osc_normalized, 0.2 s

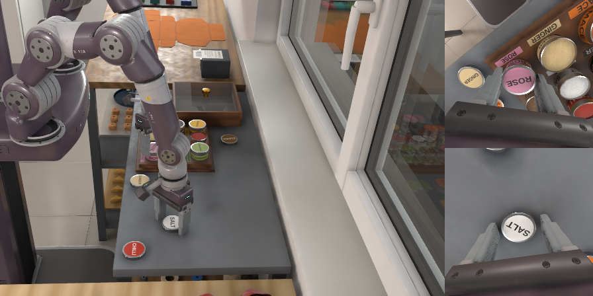R 392 -313 15, -1 1 -100, -70 71 1, 70. L 340 -37 60, 1 0 -100, 70 71 0, 54. Base. Camera 376 -1296 893, 11 83 -55, 99 -9 6

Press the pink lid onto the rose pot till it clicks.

[-0.004, -0.001, 0.000, 0.000, 0.000, 0.000, -0.49, 0.000, 0.000, 0.000, 0.000, 0.000, 0.000, 0.05, 0.000, 0.000, 0.000]
